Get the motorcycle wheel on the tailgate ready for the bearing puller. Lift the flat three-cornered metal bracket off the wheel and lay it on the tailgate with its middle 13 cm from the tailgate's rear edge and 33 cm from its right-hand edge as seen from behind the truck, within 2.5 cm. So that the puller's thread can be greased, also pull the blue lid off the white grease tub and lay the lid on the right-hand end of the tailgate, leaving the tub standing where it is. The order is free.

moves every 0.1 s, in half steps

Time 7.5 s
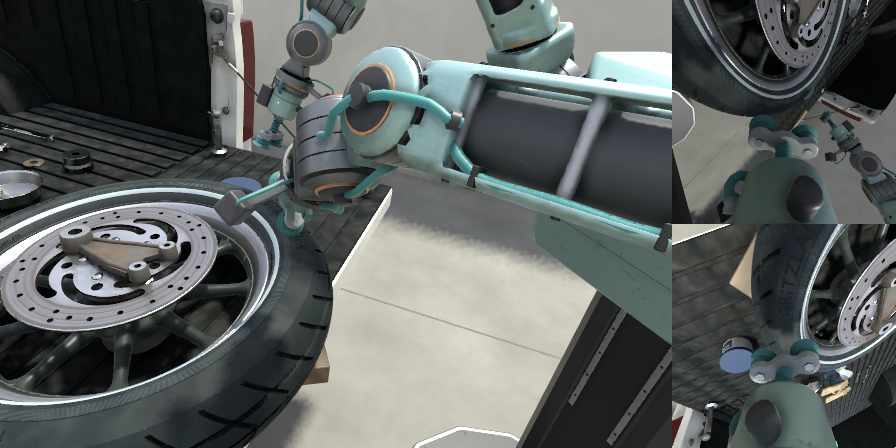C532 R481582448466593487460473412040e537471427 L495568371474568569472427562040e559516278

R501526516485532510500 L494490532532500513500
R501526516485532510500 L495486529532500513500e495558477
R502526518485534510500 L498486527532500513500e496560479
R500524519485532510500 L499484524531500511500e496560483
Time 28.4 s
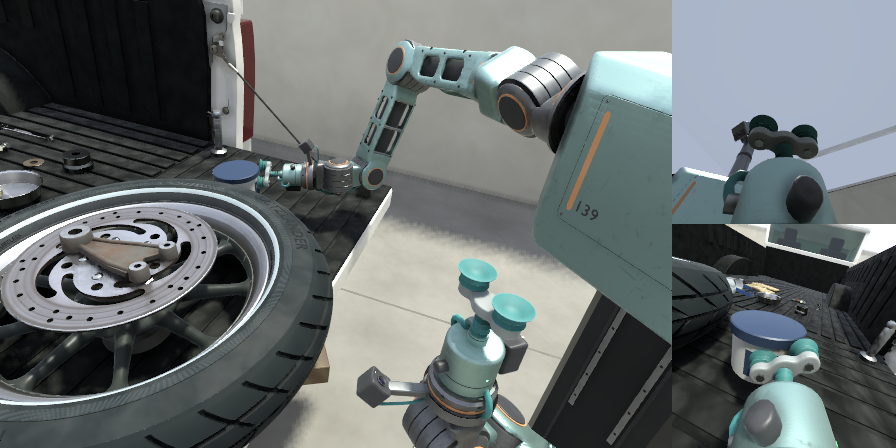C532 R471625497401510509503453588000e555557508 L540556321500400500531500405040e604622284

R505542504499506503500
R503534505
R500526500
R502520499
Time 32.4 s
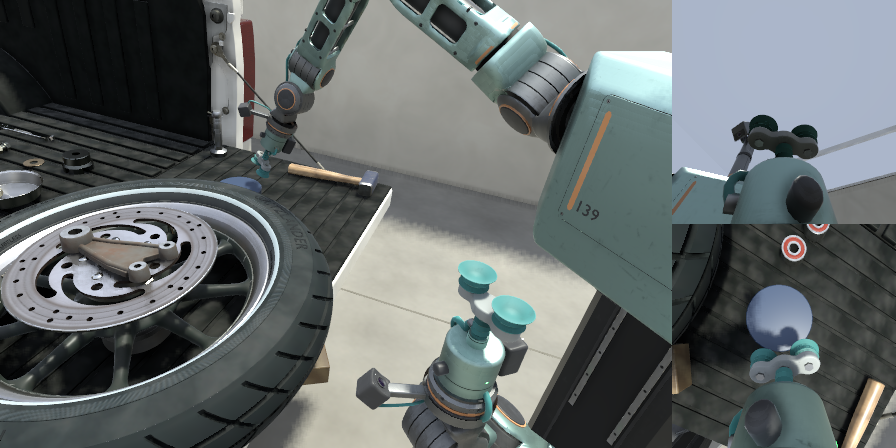C532 R471617495465593504464483592040e519502464 L540556321500400500531500405040e604622285

R471504495496500464500
R468506494496498464500
R463508495496498464500
R465508494496500467500
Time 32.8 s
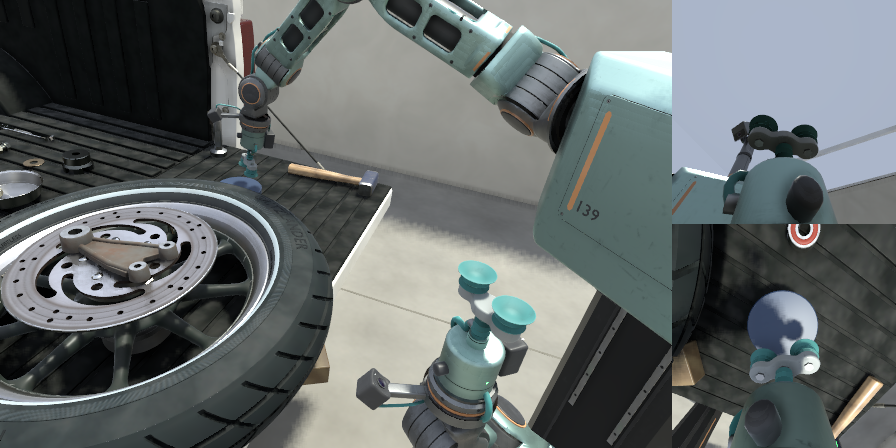C532 R464618494490600501461495592040e513509460 L540556321500400500531500405040e604622285

R478504495498500478500
hold
hold
hold
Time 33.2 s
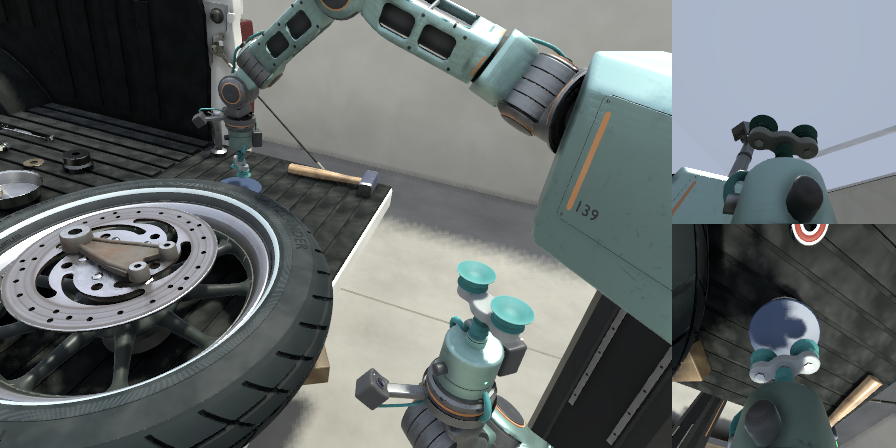C532 R461618494500600500461500592040e511514459 L540556321500400500531500405040e604622285

R500500500
hold
R497514502
R493534507
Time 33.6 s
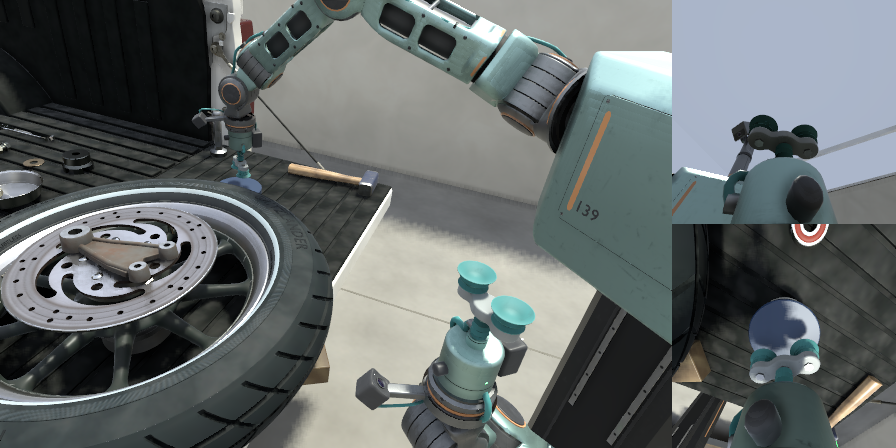C532 R461619494500600500461500592040e511515460 L540556321500400500531500405040e604622285

R493546507
R495546503
R498536501
R500524500
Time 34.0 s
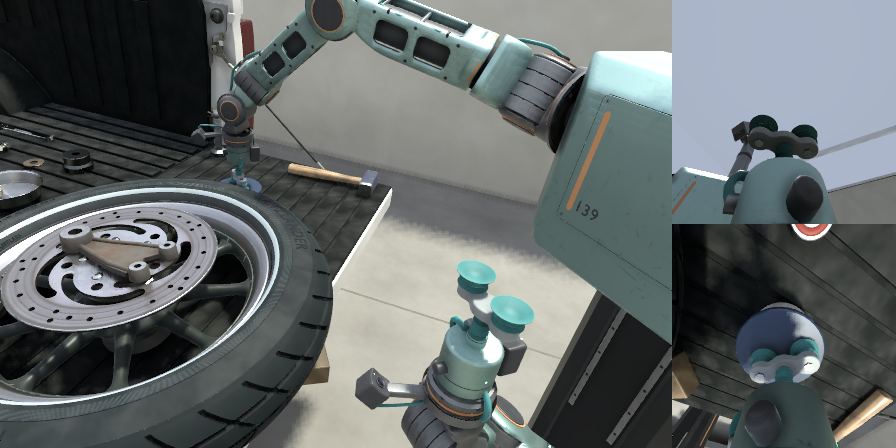C532 R459629495500600500461500592040e509523462 L540556321500400500531500405040e604622285

R502514499
hold
hold
R502502499500500500460
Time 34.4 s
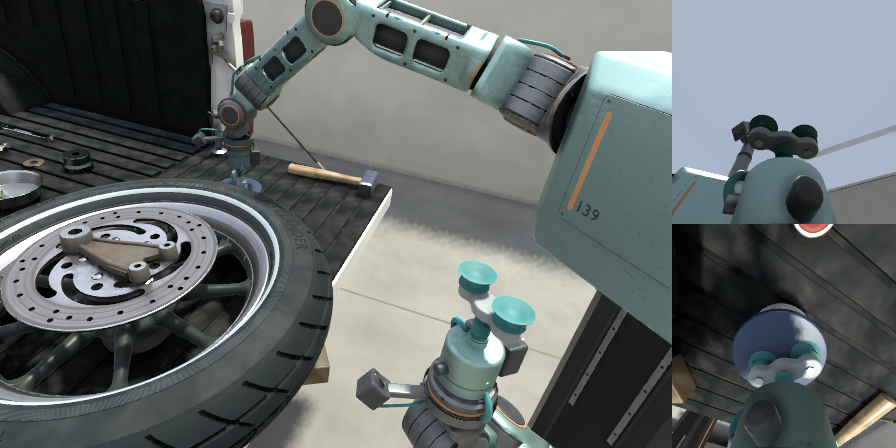C532 R460630495500600500461500592040e509525462 L540556321500400500531500405040e604622285

hold
hold
hold
hold
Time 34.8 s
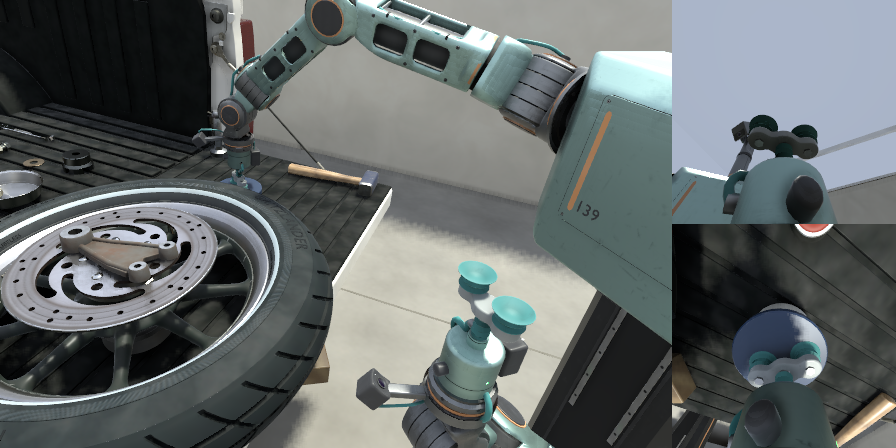C532 R460630495500600500461500592000e509525462 L540556321500400500531500405040e604622285

hold
hold
hold
R500498500
R500486500
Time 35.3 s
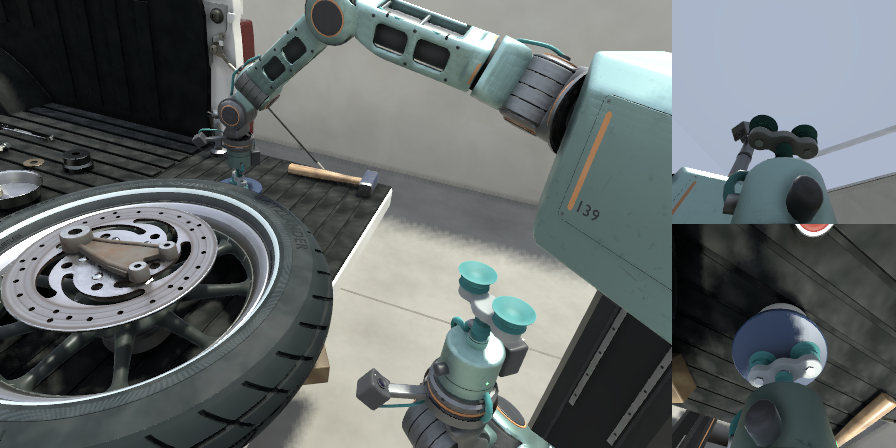C532 R460630495500600500461500592000e509524462 L540556321500400500531500405040e604622285

R499470503
R503458505500498500500e504472491
R508454512500494500500e510466496
R519466533500488500500e513476513
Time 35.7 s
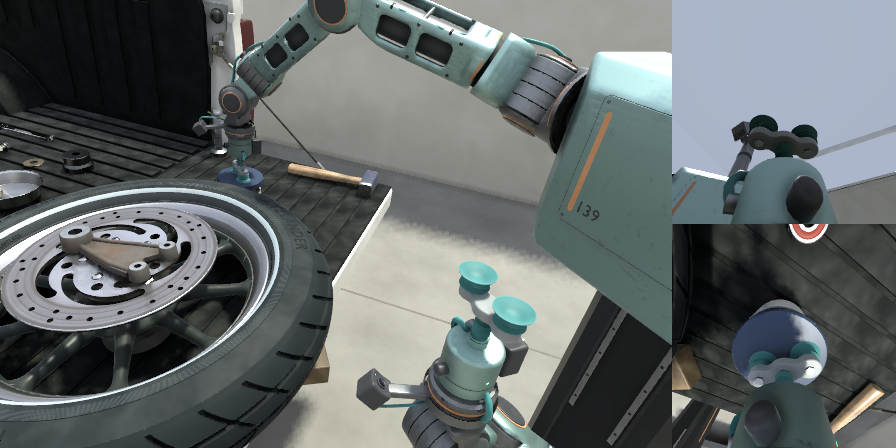C532 R460622496500600500459500591000e510518461 L540556321500400500531500405040e604622285

R533484559500484500500e514492526
R545498578500480500500
R553506590500474500500
R555510593500470500500
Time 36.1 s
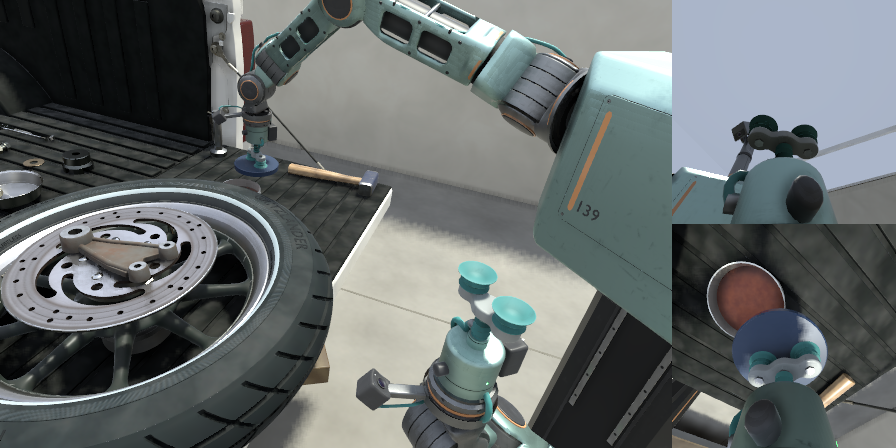C532 R470621511500600500445500584000e514518468 L540556321500400500531500405040e604622285

R553518590500472500500
R541542568500474500500
R526568545500476500500
R511574521500482500500
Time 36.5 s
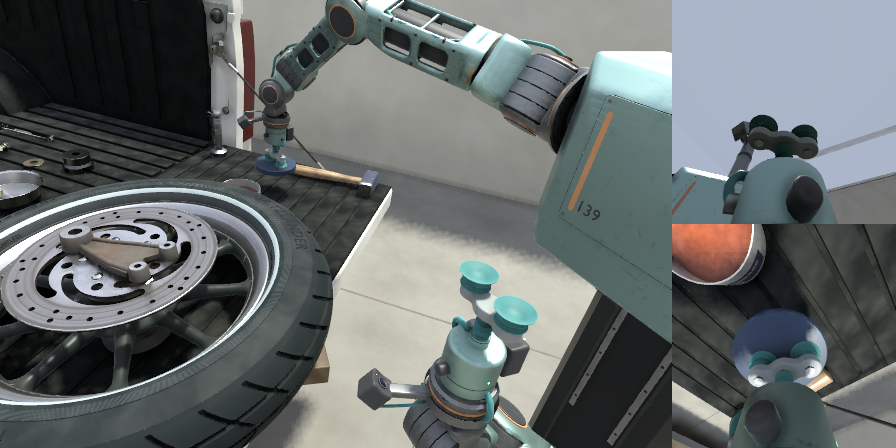C532 R479629526500600500429500571000e518528478 L540556321500400500531500405040e604622285

R502562506500488500500
R500534500
hold
R502500499501500502500
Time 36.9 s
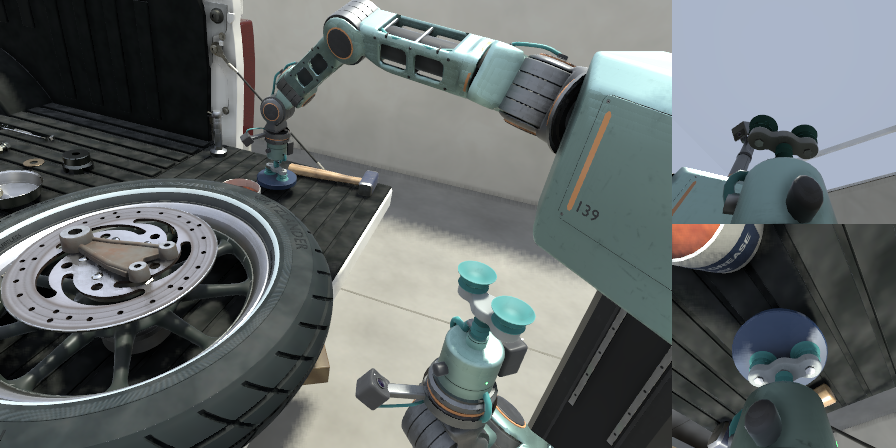C532 R479638527500600500426500567000e518535480 L540556321500400500531500405040e604622285

R500500500
hold
hold
hold
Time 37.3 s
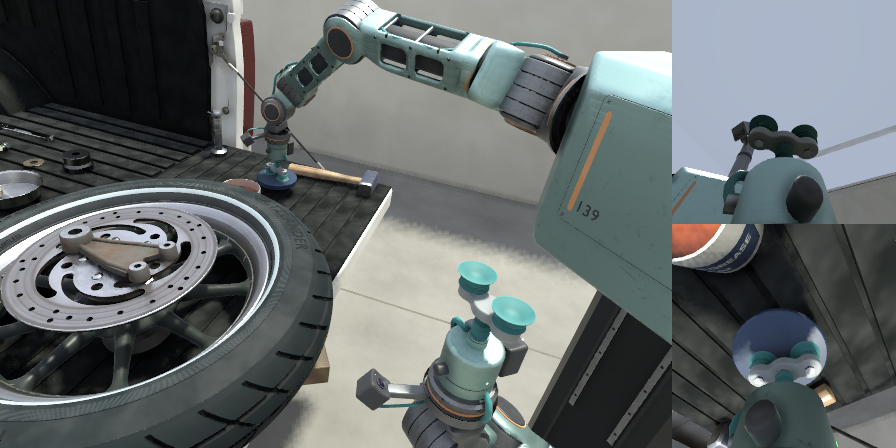C532 R479638527500600500426500567000e518535480 L540556321500400500531500405040e604622285

R500518500
R500536500
R499538503
R498530501
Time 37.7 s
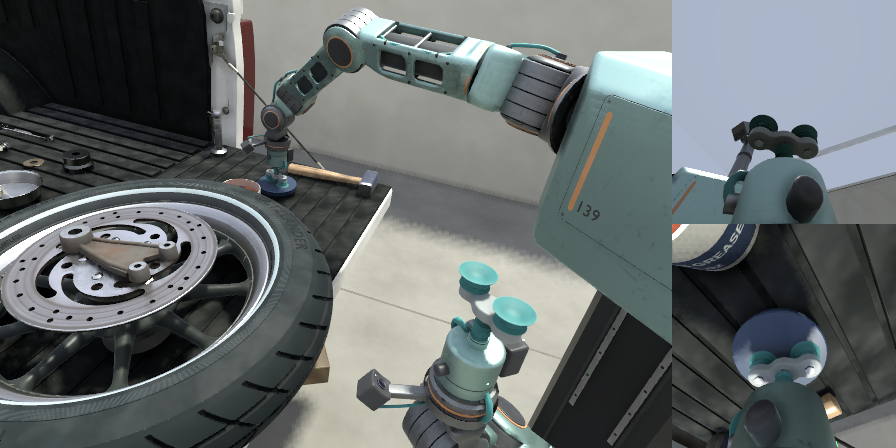C532 R479643527500600500426500567000e518540480 L540556321500400500531500405040e604622285

R500520500
R502512499500500500530
hold
hold
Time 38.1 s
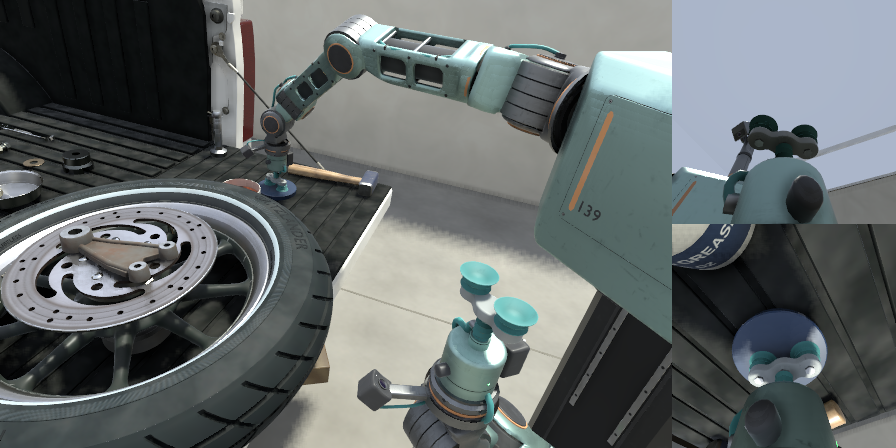C532 R479646527500600500426500567000e518543481 L540556320500400500531500405040e604622285

hold
hold
hold
hold
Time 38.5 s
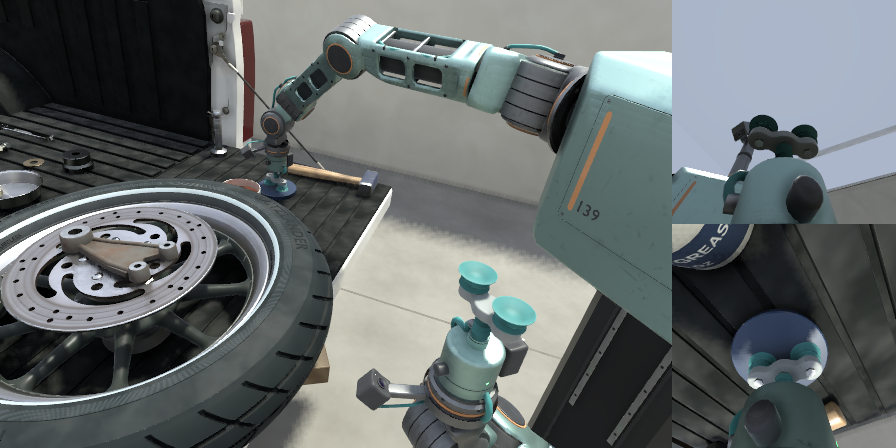C532 R479646527500600500426500567040e518543481 L540556321500400500531500405040e604622285

hold
R500486500
R499466498
R500448496e494456487
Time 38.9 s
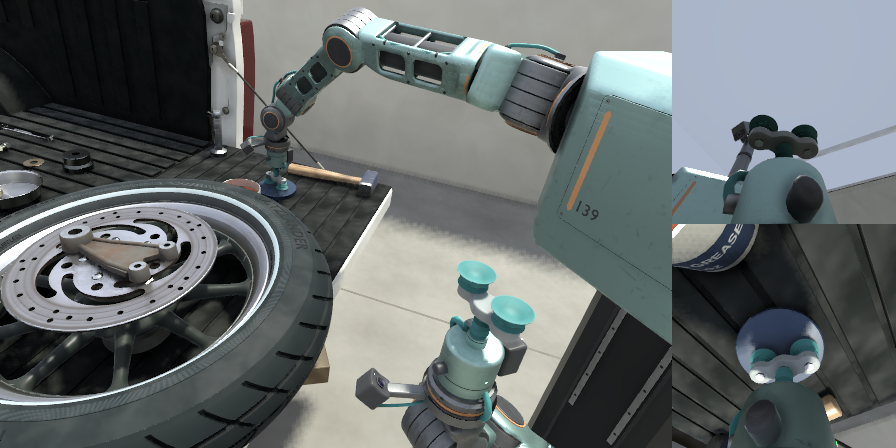C532 R479642527500600500426500567040e518539480 L540556321500400500531500405040e604622285

R498434494500498500500e494446483
R498418494500496500500e498436485
R497406492499496498500e502428485
R496398490499496498500e504426481
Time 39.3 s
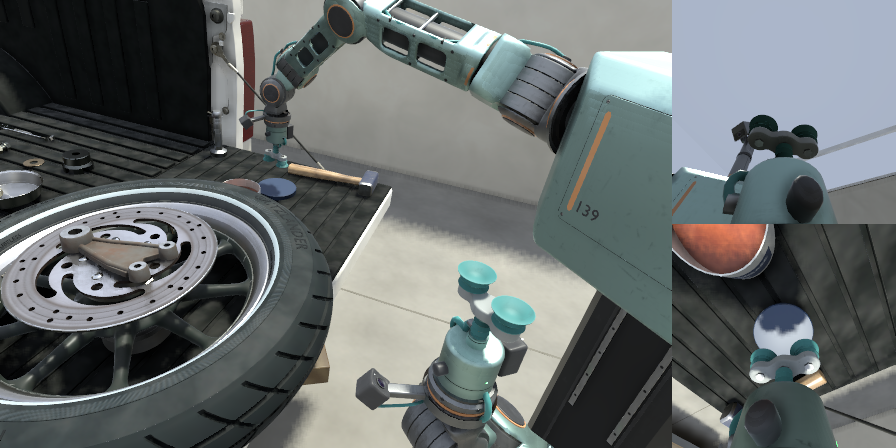C532 R478623525500600500424500565040e517525476 L540556321500400500531500405040e604622285

R495394489499494498500e508426476
R494392480499494498500e511424472
R492396469499494498500e510428467
R486402456498494497500e507434460
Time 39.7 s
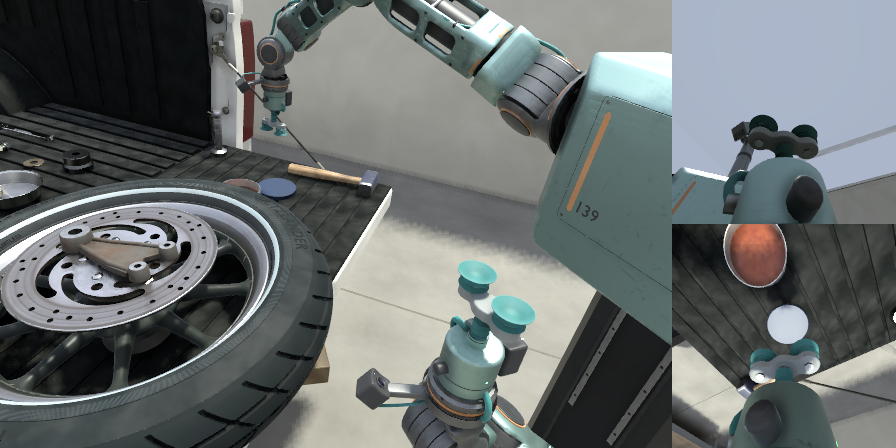C532 R477601520500600499421501562040e519509470 L540556321500400500531500405040e603622285

R483410444498492497500
R478422429499492498500
R473436417499494498500
R471452407496494498500
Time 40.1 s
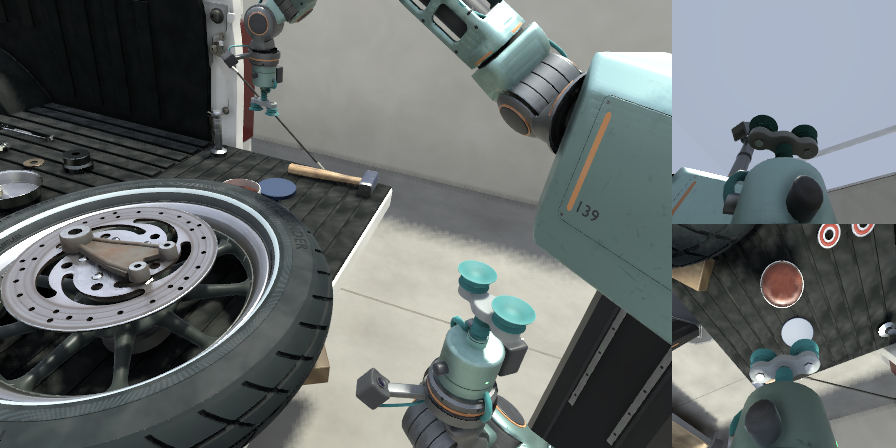C532 R472585504501600498418502558040e520496458 L540556321500400500531500405040e604622285

R471466402496492498500
R469478399499492498500
R469488396499492498500
R469496396497492499500
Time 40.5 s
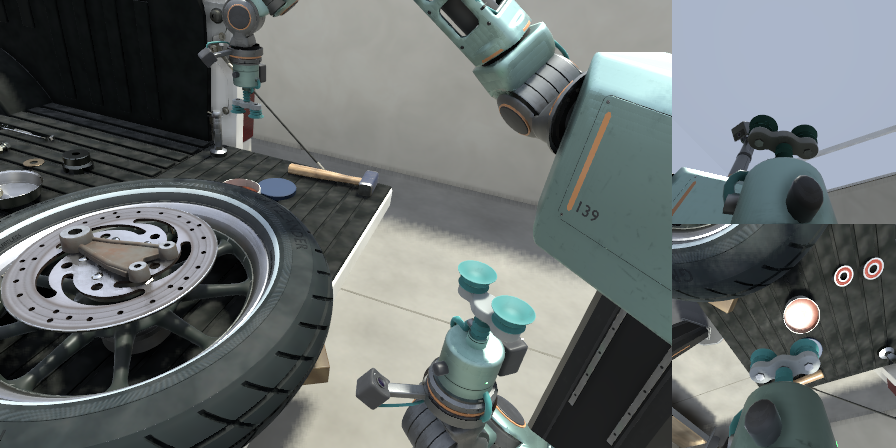C532 R465581482502600497415503553040e520490445 L540556321500400500531500405040e604622285

R469498396497492499500e490496444
R469500396497494499500
R469502396498494497500
R469500396498492497500
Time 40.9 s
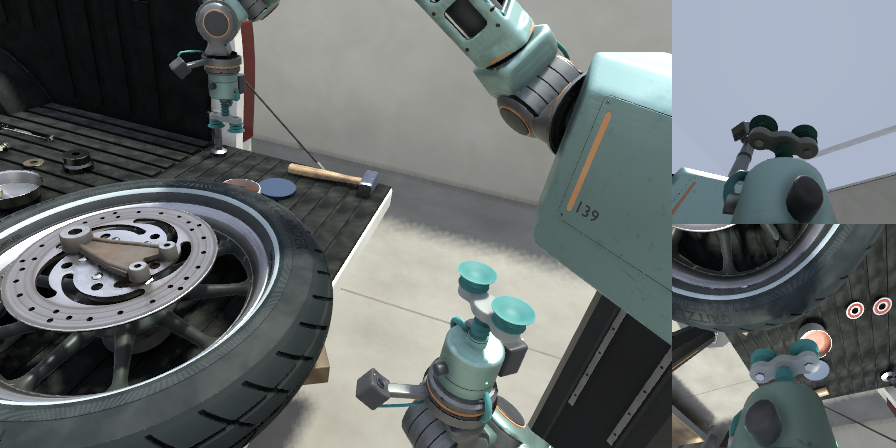C532 R459581459504600496412505548040e518489433 L540556321500400500531500405040e604622285

R469500396497492499500
R470500398498494501500
R470500398497494499500
R468500395497494499500
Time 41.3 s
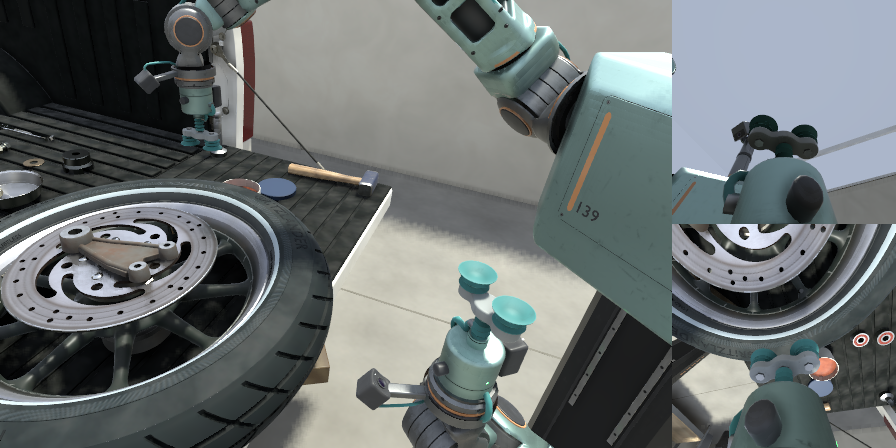C532 R452581437505600495410506543040e517490424 L540556321500400500531500405040e604622285

R468500395497494499500
R469500396497494499500
R470504398498494501500
R470508401498494501500
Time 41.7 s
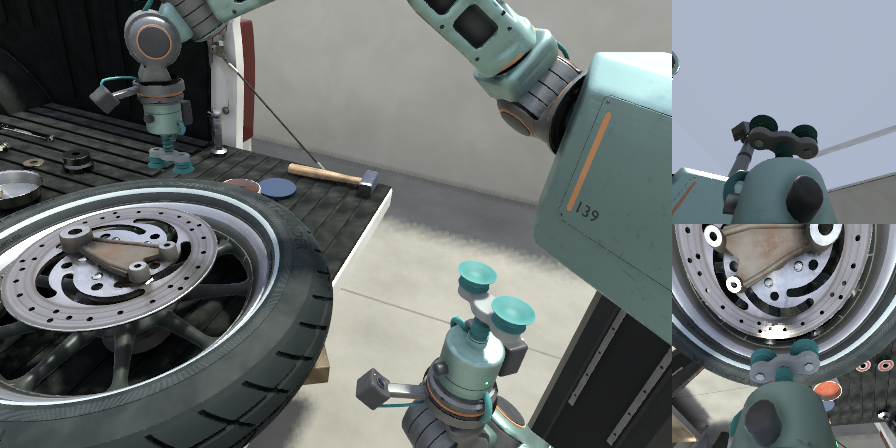C532 R445581414505600495408507539040e515494417 L540556321500400500531500405040e604622285

R472512404
R475516416497496499500
R478516433
R489510464
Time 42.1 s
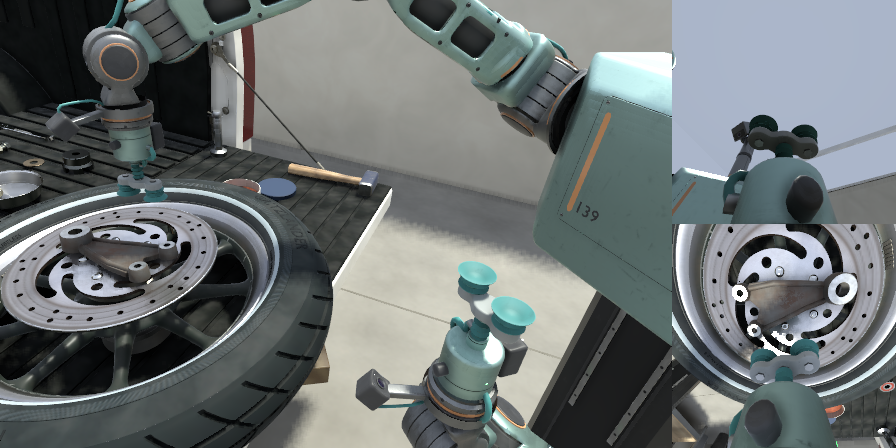C532 R440584398506600494407508537040e511502412 L540556321500400500531500405040e604622285

hold
hold
R501498502
hold
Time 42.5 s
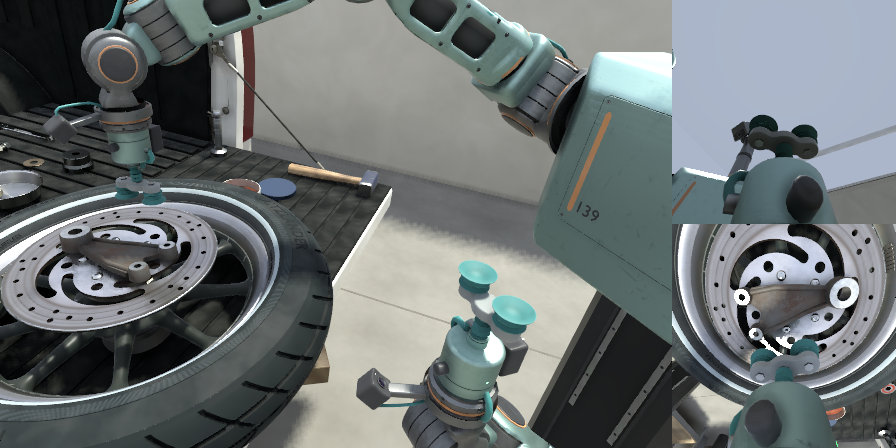C532 R440584398506600494407508537040e511502411 L540556321500400500531500405040e604622285

hold
R481520481
R463540464
R462554463
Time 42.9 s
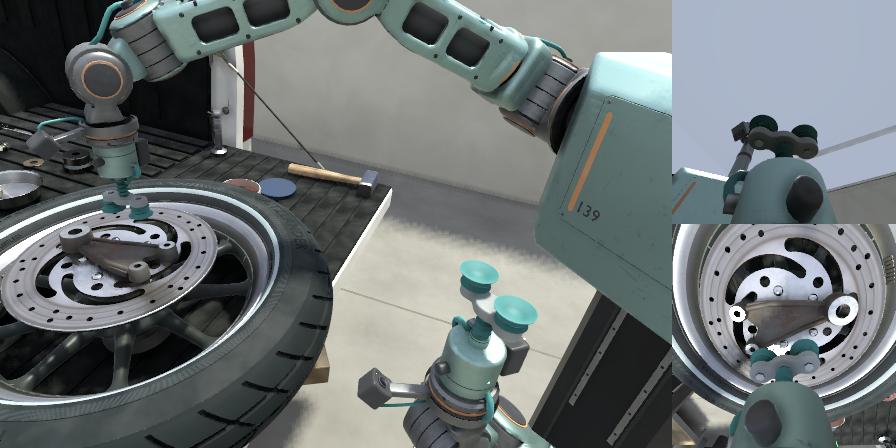C532 R436588394506600494407508537040e508509410 L540556321500400500531500405040e604622285

R472556471500502500460
R485552481
R497544492
R502534496
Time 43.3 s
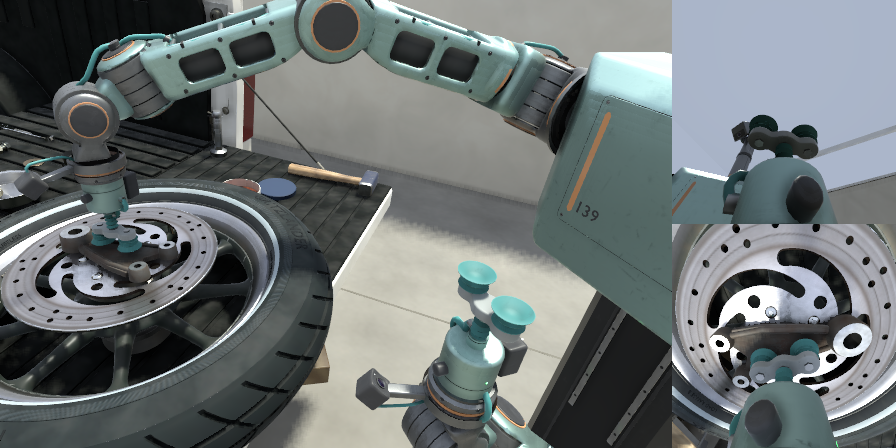C532 R432600389506600494408508538000e504521409 L540556321500400500531500405040e604622285

R502528496
R502516499
R501508502
R499492503
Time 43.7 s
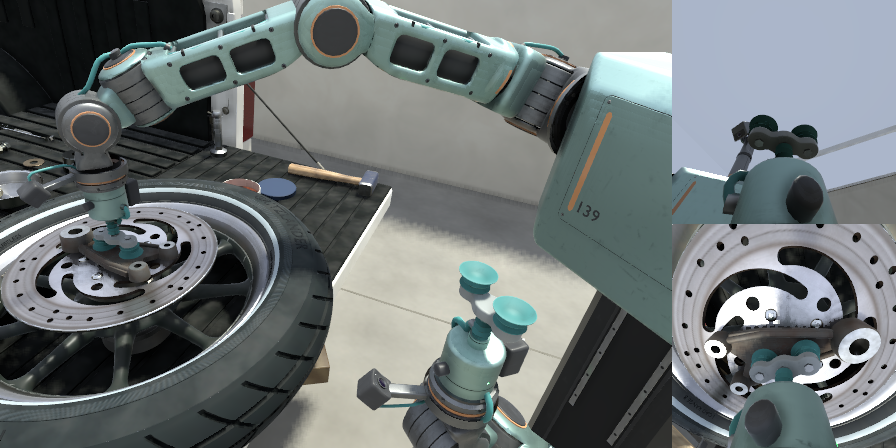C532 R433602389506600494408508538000e504522409 L540556321500400500531500405040e604622285

R498474504
R499448506e507474503
R508428512
R521422529
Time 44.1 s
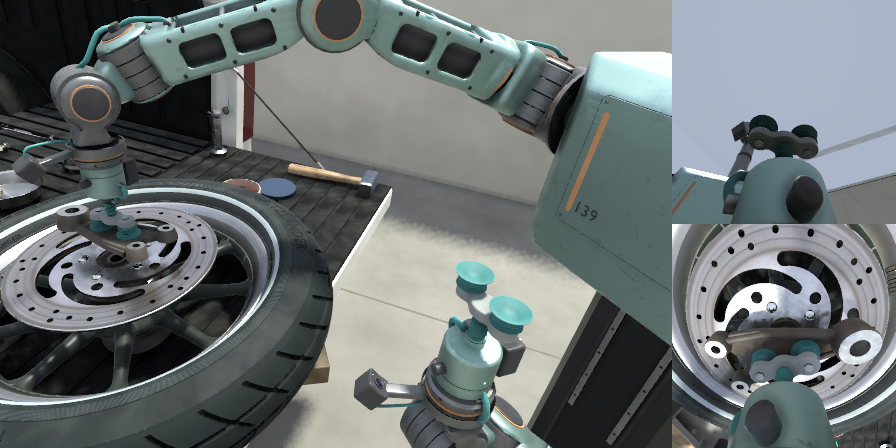C532 R433593391505600495408507538000e505517409 L540556321500400500531500405040e604622285

R533422548500500500500
R548444567
R560468578
R568486584501498497500
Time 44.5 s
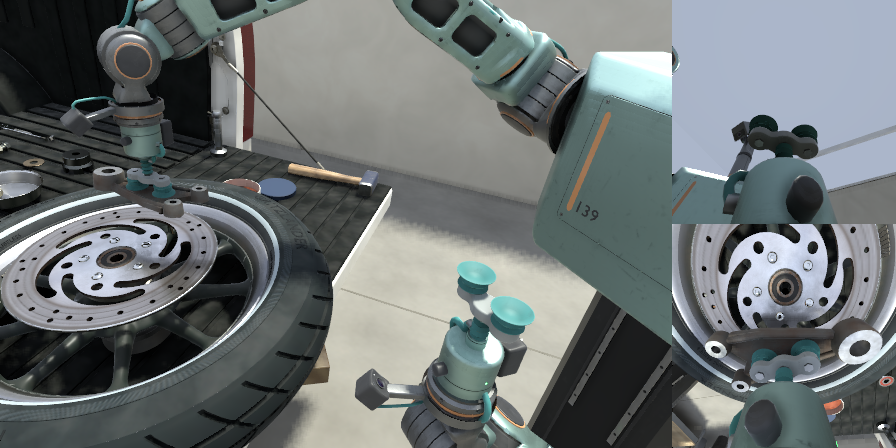C532 R443584406504600495408506538000e513499411 L540556321500400500531500405040e604622285

R568490584502498499500
R571492585e530456502
R569492582e527464504
R567492583500500500500e524468511
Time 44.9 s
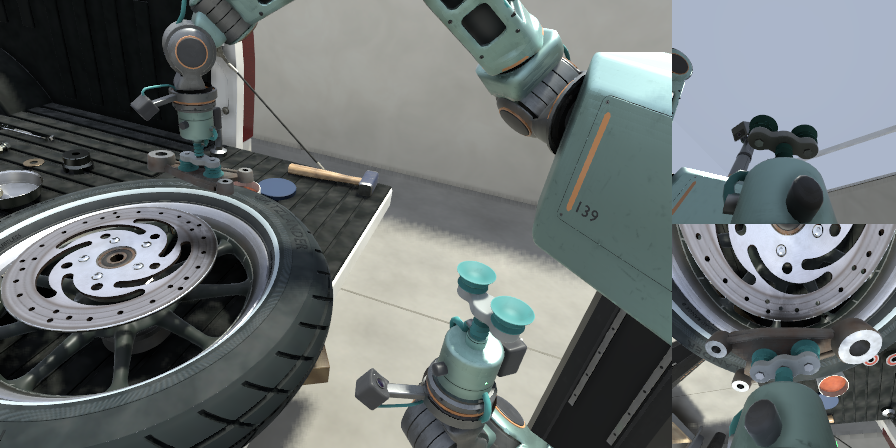C532 R458584424503600496407505538000e520489411 L540556321500400500531500405040e604622285

R568494584e521470515
R568494584502500499500e518474517
R568494584502498499500
R567494583
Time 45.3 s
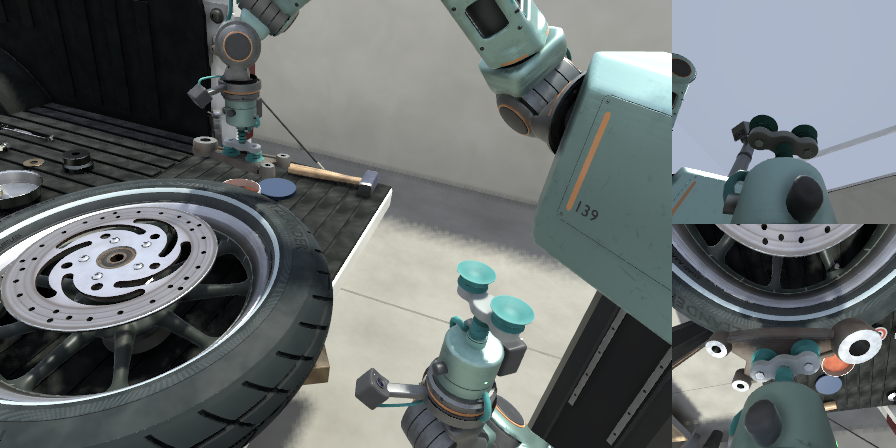C532 R472584443502600497407503537000e524483414 L540556321500400500531500405040e604622285

R568494584502500499500
R568496584
R568498584500500500500
R565506582e497500533
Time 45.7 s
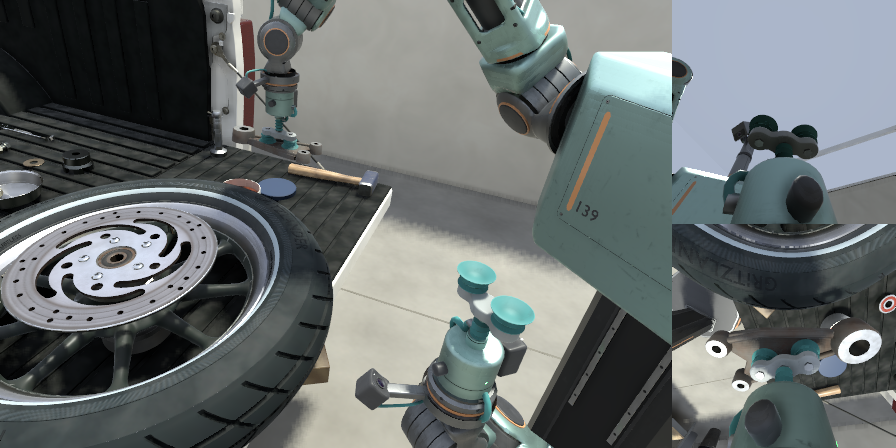C532 R487585461501600498407502537000e526480420 L540556321500400500531500405040e604622285

R563516581502500499500e489510535
R560534575
R554552565
R544570555500498500500
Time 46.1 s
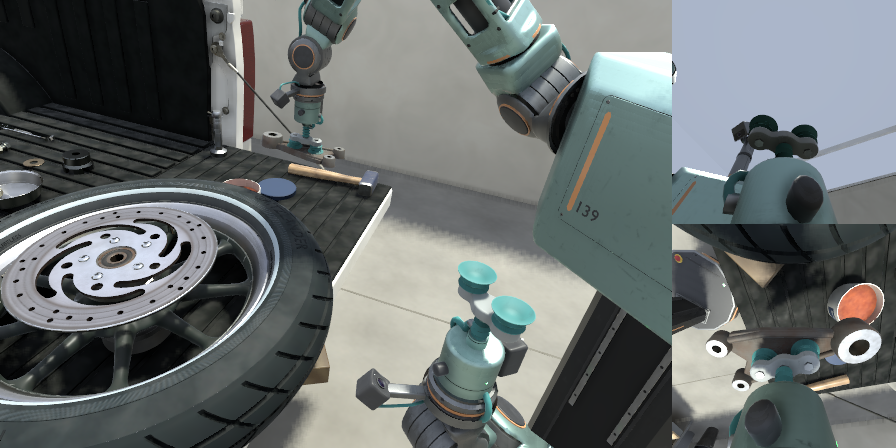C532 R499595476501600499407501537000e522484429 L540556321500400500531500405040e604622285

R534582542
R523592525500500500500
R514598515
R505598504500500500500e457580530
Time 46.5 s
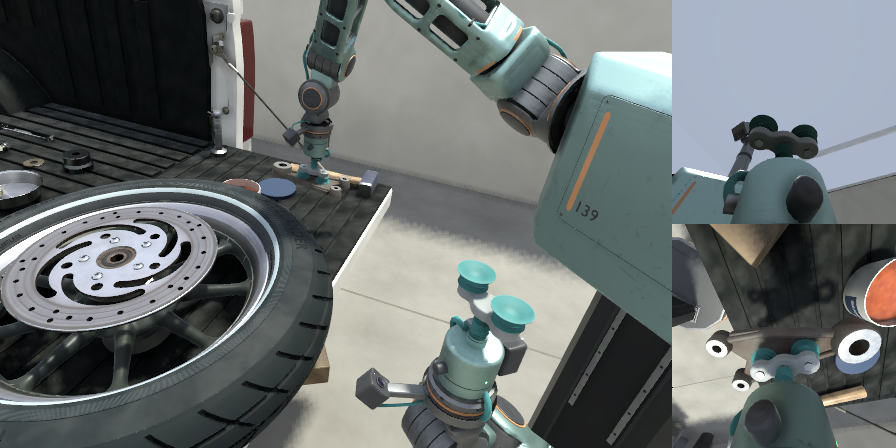C532 R503617482500600500407500537000e514497440 L540556321500400500531500405040e604622284

R503596501e460584523
R501586497500498500500e470574519
R502570496e481560522
R502538496500500500500e491536515
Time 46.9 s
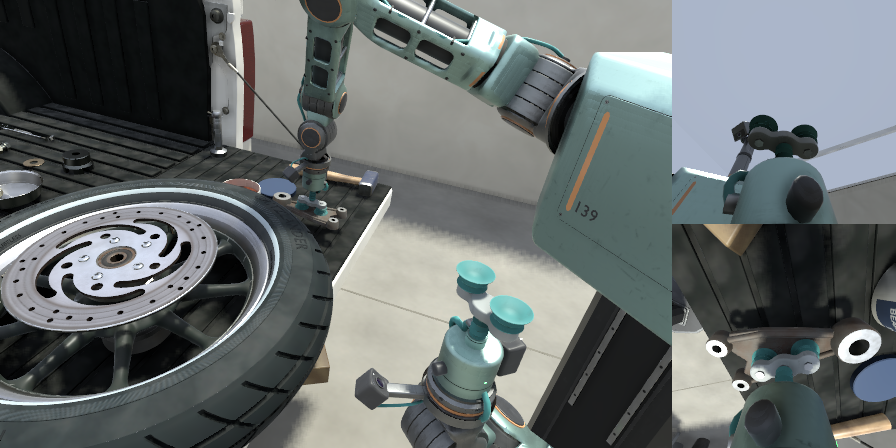C532 R503636482500600500407500536000e506514444 L540556321500400500531500405040e604622284

Re499510506
hold
hold
hold
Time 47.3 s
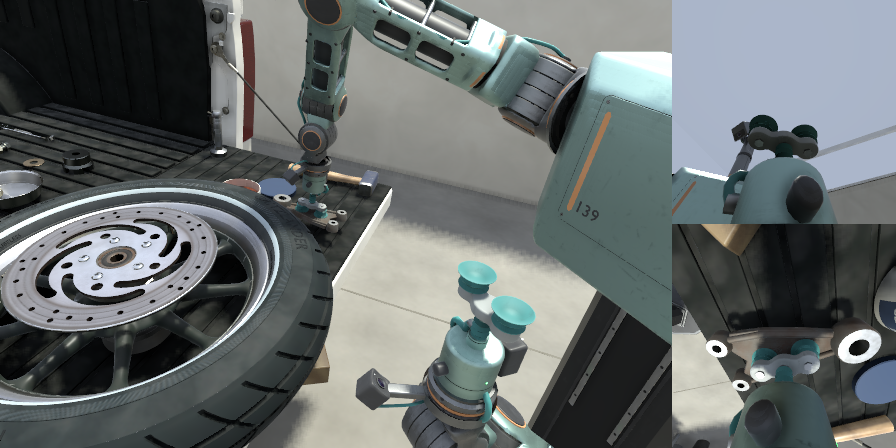C532 R503636482499600501407499537000e506515445 L540556321500400500531500405040e604622285

hold
R499518498511498495500
R497538499522498493500
R498540497518500495500
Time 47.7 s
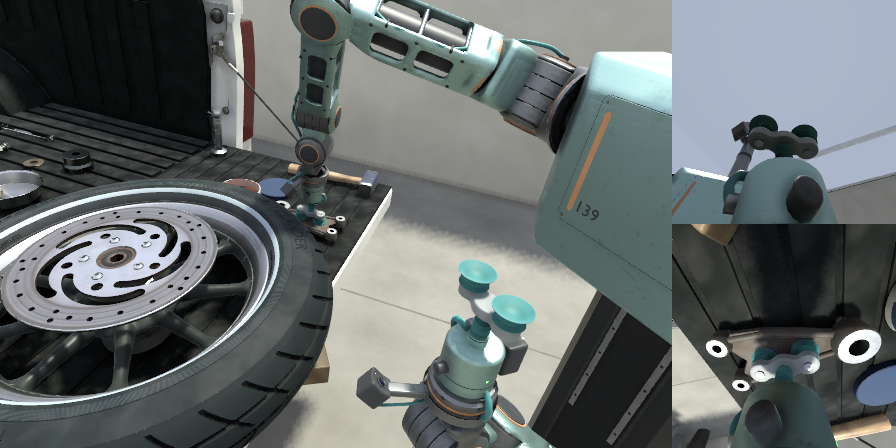C532 R503642482502599511407498536000e504520440 L540556321500400500531500405040e604622285

R499530498
R503520501
R503520501501500502530
R502520499
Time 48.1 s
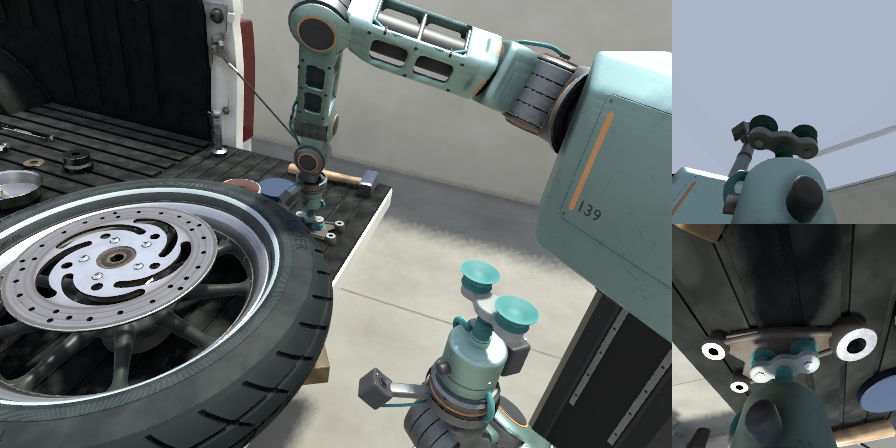C532 R503645482502599511407498536000e502524440 L541556321500400500531500405040e604622285

hold
hold
R501506502
hold
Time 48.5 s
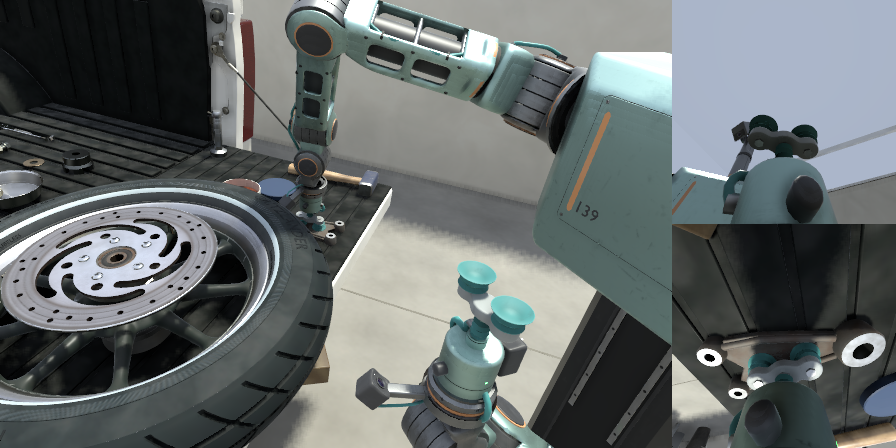C532 R503647482502599512407498536040e502526439 L540556321500400500531500405040e604622285

hold
hold
hold
R500490500
